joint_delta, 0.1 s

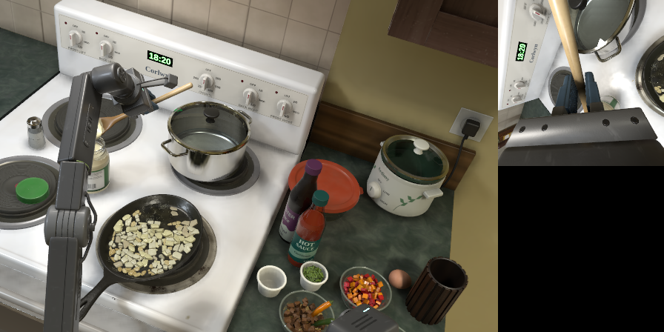R joints -18 35 40 -26 70 -102, 614 70 274, 65 -23 -72, -69 -57 -44, 16. Camera -393 -292 1060, 75 7 -66, 23 -96 16

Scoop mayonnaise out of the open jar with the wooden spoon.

R503492505510490496485
